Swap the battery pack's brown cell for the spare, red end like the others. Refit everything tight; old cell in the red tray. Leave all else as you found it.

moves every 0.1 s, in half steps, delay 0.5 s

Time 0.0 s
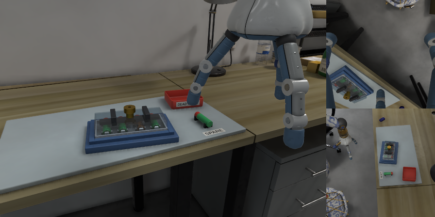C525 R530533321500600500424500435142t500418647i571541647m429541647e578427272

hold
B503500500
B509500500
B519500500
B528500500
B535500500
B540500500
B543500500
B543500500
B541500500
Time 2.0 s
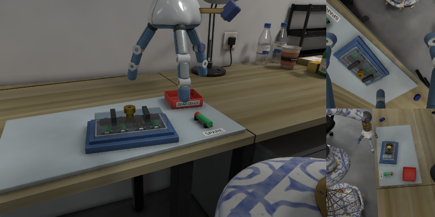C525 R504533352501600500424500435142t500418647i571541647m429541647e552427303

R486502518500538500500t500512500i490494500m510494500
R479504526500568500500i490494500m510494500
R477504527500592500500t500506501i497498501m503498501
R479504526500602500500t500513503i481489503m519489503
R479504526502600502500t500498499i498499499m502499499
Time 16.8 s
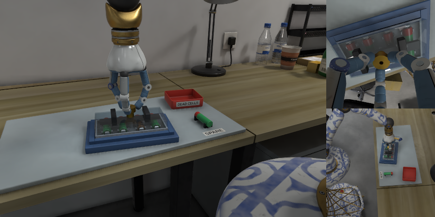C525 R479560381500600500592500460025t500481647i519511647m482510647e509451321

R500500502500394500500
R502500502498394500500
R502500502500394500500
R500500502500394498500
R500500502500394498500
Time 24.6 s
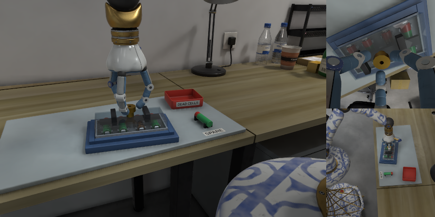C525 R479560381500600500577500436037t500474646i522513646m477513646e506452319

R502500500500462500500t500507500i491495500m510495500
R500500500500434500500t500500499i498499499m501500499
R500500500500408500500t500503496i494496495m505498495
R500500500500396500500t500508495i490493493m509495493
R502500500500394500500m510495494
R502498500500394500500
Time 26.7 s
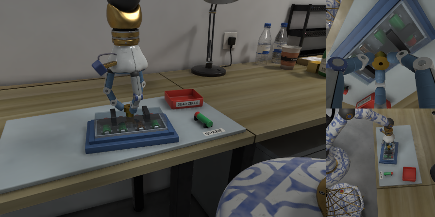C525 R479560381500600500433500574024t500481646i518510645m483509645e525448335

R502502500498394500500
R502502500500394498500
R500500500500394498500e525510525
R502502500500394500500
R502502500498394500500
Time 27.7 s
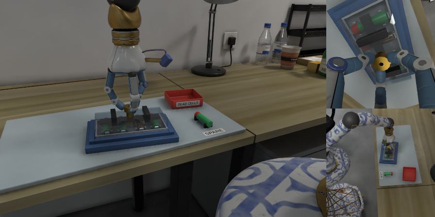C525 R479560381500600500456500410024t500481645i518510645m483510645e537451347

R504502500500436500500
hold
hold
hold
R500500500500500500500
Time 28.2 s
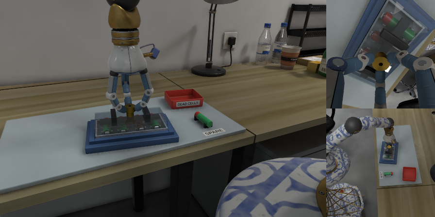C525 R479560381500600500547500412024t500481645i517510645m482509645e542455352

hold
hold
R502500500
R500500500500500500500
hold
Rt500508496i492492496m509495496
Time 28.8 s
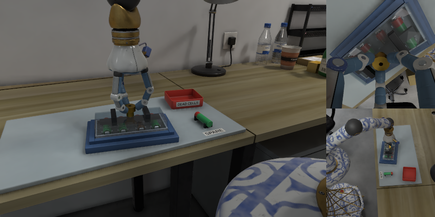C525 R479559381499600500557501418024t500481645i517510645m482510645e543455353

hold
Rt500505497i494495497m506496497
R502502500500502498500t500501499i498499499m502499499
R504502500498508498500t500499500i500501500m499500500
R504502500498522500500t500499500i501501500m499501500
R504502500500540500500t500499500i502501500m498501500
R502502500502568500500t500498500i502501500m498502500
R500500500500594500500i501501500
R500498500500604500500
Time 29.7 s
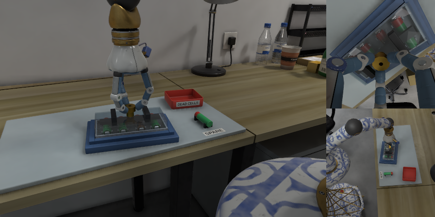C525 R479560381500600501556500417025t500480645i518510645m482510645e543455353

R498498500502606500500
R498498500502606500500t500499500i501500500
R500498500500606502500
R500498500500606502500t500498501i502501501m499501501
R500498500500606500500t500498501
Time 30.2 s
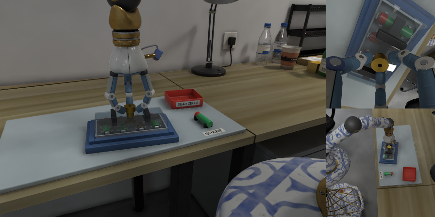C525 R479560381500600500502500400031t500477645i520511645m479512645e539452349

R498500500500604500500t500498501i502502501
R500500500500604500500m499501501
R500498500500606500500t500499500
R500498500502608500500
R498500500502606502500
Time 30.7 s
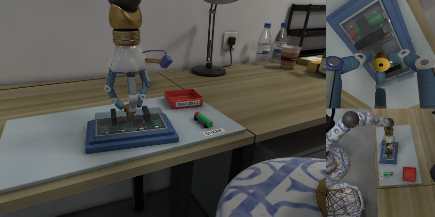C525 R479560381500600500418500442033t500476646i521512646m479512646e533449343

R500500500500606502500
R500498500500606500500
R500498500500606500500
R498498498500604502500
R500500500500606502500
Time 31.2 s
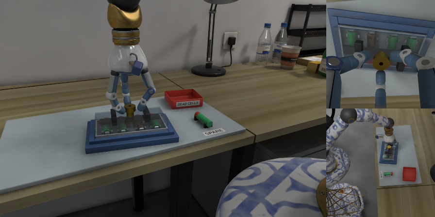C525 R479560381500600500406500535036t500474646i522513646m477513647e527448337

R500500500500606500500
R500500500500606500500
R500498500500604500500
R500498500500606500500
R498500500500606502500
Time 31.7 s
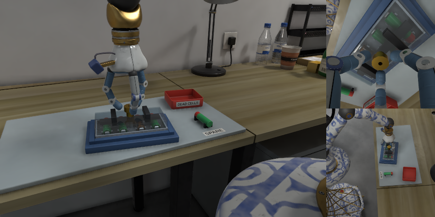C525 R479560381500600500476500597036t500474646i522513646m477513647e522448332

R500500500502606502500
R500500500500606500500
R500498498500606500500
R500498498500606500500
R500500500500604500500
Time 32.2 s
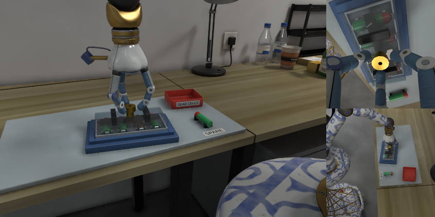C525 R479560381500600500567500574036t500474646i522513646m477513647e516449327

R498500500500604500500
R498500500500596502500
R500500500500560500500
hold
R500498500500502500500
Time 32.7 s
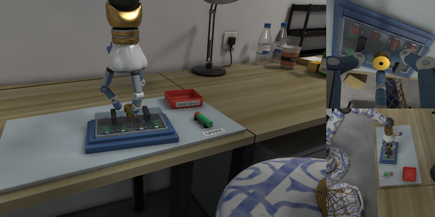C525 R479560381500600500599500486036t500474646i522513646m477513647e509451321

hold
Rt500503501i498499501m503498500
R500500500500498500500t500508500i493496500m508495500
R500500500500494500500t500512500i490494500m510494500
R500500500500480500500t500503499i496498499m504498499
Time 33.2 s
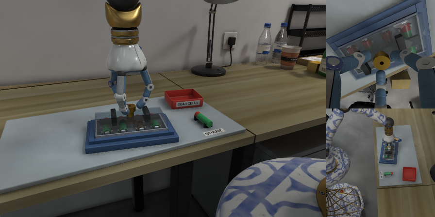C525 R479560381500600500577500436036t500474646i522513646m477513647e506452319

R500500500500460500500t500503498i493496496m506497496
R500502500500432500500t500506496i489493493m511494493
R500500500500406500500t500508496i488492493
R502498500500396498500t500508496m512494494
R502498500502394498500
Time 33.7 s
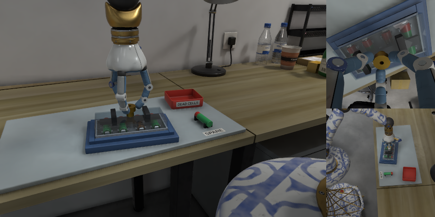C525 R479560381500600500579500439025t500481647i519511648m482510648e507452319

R500498500500394500500
R502500502500394500500i489492494
R502500502500394500500m513495494
R500498500500394500500
R500500502500394500500
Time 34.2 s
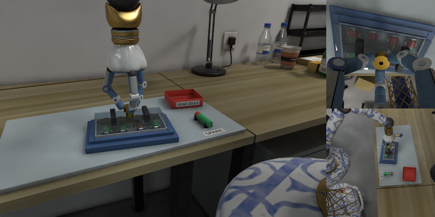C525 R479560381501600500600499509024t500481646i517511646m483509646e512450323

R500500502500394498500
R502500500500394498500
R502500500500394500500
R502500500500396500500
R500500500500396498500
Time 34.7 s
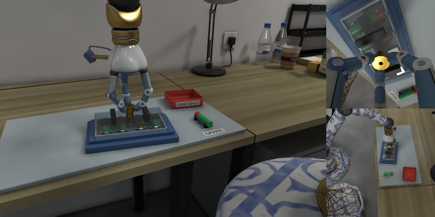C525 R479560381500600500549500587023t500481646i517510646m483509646e518448329

R500500500498394498500
R502500500498392498500
R502500500500394500500
R500500500500394500500
R500502500500394500500
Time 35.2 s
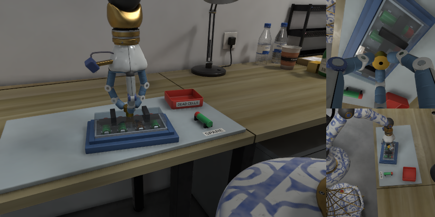C525 R479560381500600500456499590023t500480645i518510646m483509646e524448334

R500502500500394498500
R502502500500394498500
R502502500498394498500
R502502500498394500500
R502502500498394500500
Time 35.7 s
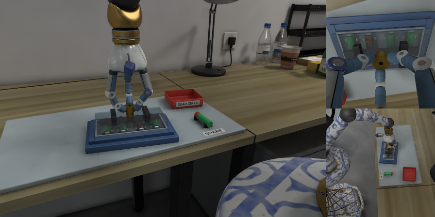C525 R479560381500600500401500513023t500481645i518510646m483509646e529448339

R502502498500396500500e527512525
R502502500500396498500
R504502500500394498500
R504504500500394498500
R504504500498394500500
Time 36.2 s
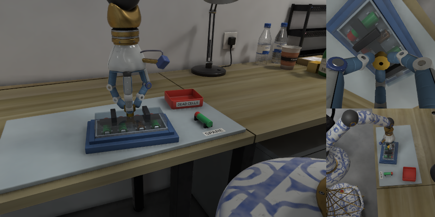C525 R479559381500600500434500425023t500481645i518510646m483509646e535450345

R504504500498404500500
R504504500500442500500i490492495
R504504500500480498500
hold
hold
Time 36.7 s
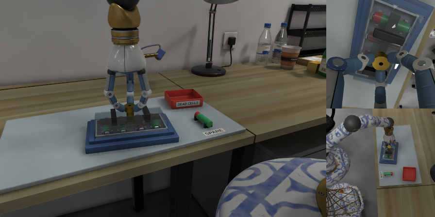C525 R479559381500600500524500403023t500481645i517510645m483509646e541454351

R504500500
R504496500
hold
hold
hold
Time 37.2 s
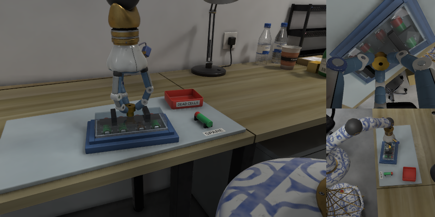C525 R479559381500600500557500418023t500481645i517510645m483509646e543455352

R504502500
R504506500
hold
hold
R500500500500500500500
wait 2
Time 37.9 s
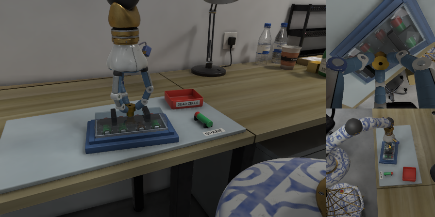C525 R479559381500600500557500418023t500480645i517510645m483509646e543455352

hold
R500500500500500500500
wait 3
Ri491493496m512496495
R502502500500502500500t500504498i495497498m506498498
R504504500500506500500t500499500i499500500m499500500
R504504500500520500500i501501500m499500500
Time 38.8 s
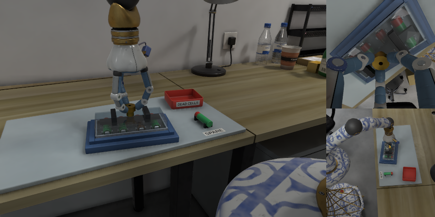C525 R479559381500600500557500418023t500480645i518510646m483509646e543455352

R504504500500538500500t500498500m499501500
R502502500500566500500t500498500i502501500m499501500
R502502500500592500500t500497500i503502500m498502500
R500500502500604500500
R500498500500606500500t500499500i502501500m498500500
R498498500500606500500
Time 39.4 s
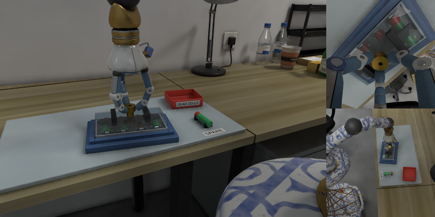C525 R479559381500600500545500411027t500478646i519510646m481509646e542454351

R498498500500604500500m499500500
R500498500500606500500t500499500m499501500
R500498500502606500500i501501500
R500500500502606502500t500498501
R500500500500606502500
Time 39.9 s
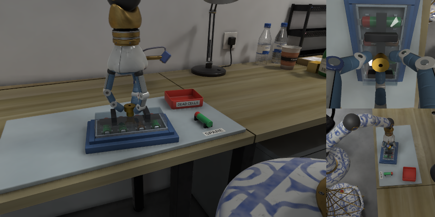C525 R479560381500600500457500410033t500476646i521512646m479512646e536451346

R500498500500606500500
R498498500500606500500m499501500
R498498500500606500500
R500500500500606502500
R500500500500606502500
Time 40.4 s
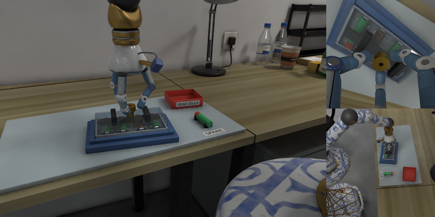C525 R479560381500600500401500485036t500474646i522513646m478512646e531449340

R500498500500606500500
R500498500500604500500
R500498500500606500500
R500500500500606500500
R500500500502606500500
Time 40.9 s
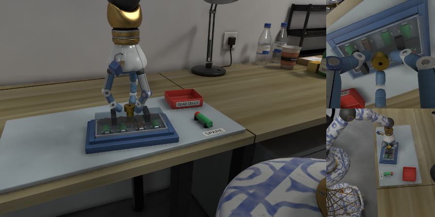C525 R479560381500600500432500574037t500474647i522513646m477513646e525448335

R498500500502606500500
R500498498500606502500
R500498500500606502500
R500500500500606500500
R498500498500604500500
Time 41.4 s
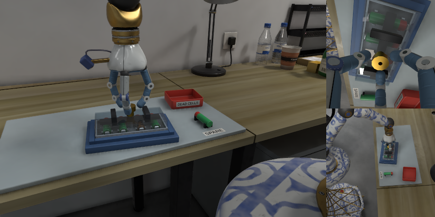C525 R479560381500600500523500597037t500474647i522513646m477513646e519448330

R500500500500604500500
R500498500500606502500
R500500500500606502500
R500500500500606500500
R500500500500598500500
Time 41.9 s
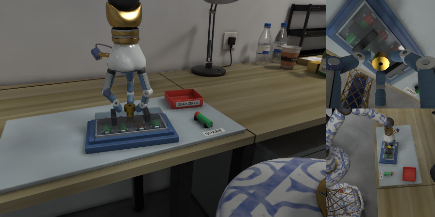C525 R479560381500600500593500537037t500474647i522513646m477513646e513449324

R500498500500562500500
R500498500500524500500
hold
hold
R500500498500498500500t500503500i499499500m502499500
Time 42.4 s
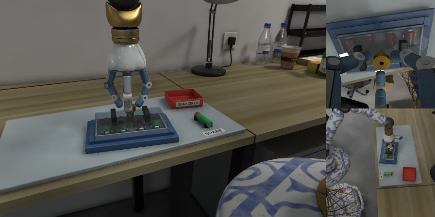C525 R479560381500600500584500445037t500474647i522513646m477513646e507452319

R500500500500494500500t500509500i494496500m507496500
R500500500500480500500t500512500i491495501m510495501
R500500500500464500500t500505500i491495500m509495500
R500500500500434500500i501501500m502499500
R500502500500408498500t500505497i494496496m505497496
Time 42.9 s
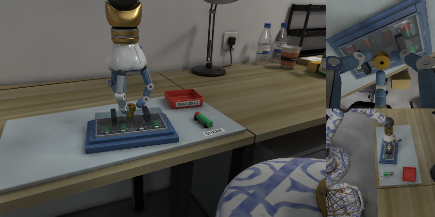C525 R479560381500600500577500437036t500474647i522513646m477513646e507452318

R502502500500396498500t500510496i489493494m510495494
R502500500500394500500t500513494i485490492m515493492
R502500502500394500500t500512495i486490493
R502500502500396500500
R502500502500394500500i488491493
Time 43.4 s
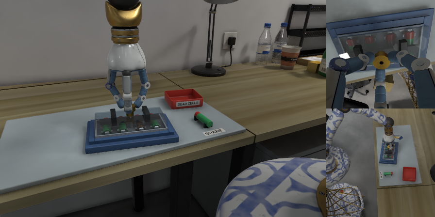C525 R479560381500600500598500478025t500481647i519512647m482510647e509451321

R502500502500394500500
R500500502500394498500
R500500502500396498500
R500500502500394500500
R500500502500392500500
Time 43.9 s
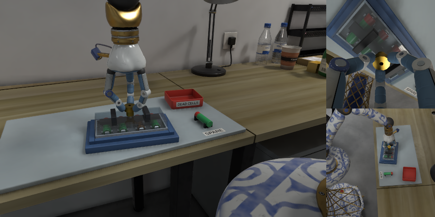C525 R479560381500600500573500568023t500482647i517511646m482509646e516449326

R500500502500394500500
R500502502500396500500
R500502502500394500500
R500502502500394498500
R500502502500394498500
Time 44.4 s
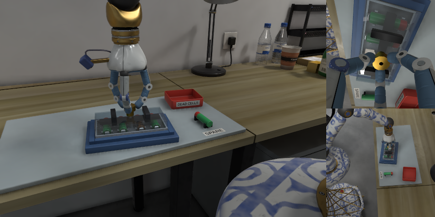C525 R479559381500600500484500599023t500482647i517511646m483509646e521448331

R500502500500394500500
R500502500498394500500
R500502500498394498500
R500502500500394498500
R500502498500396500500
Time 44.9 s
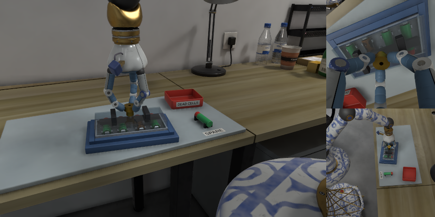C525 R479559381500600500410500543023t500482647i518510646m483509646e527448336

R500504498498394500500i488490494
R502504498498394498500
R502504500500394498500
R502504498500394500500
R502504498498394500500e529516528
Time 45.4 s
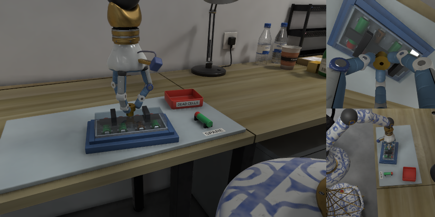C525 R479559381500600500414500450023t500482647i518511646m483510646e533449342

R504504498498394498500
R504504500498394498500
R504506500500400498500
R504504500500438500500
R504504500498476500500
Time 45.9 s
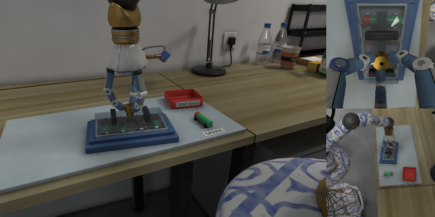C525 R479559381500600500493500400023t500482647i518510646m483510646e539452348

hold
hold
R504502500
R504498500
hold
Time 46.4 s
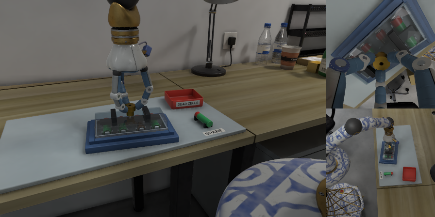C525 R479559381500600500557500418023t500482647i518510646m483510646e543455352

hold
hold
R504498500
R504496500
R502496500
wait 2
R502502498
R502504498
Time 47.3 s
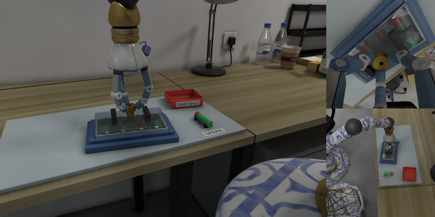C525 R479558381500600500557500418023t500482647i518510646m483510646e543455352

hold
hold
R502502500500502500500t500509496i491494496m510495495
R502502500500506500500t500503499i497498499m504498499
R502500500500520500500t500499500i501500500m499500500
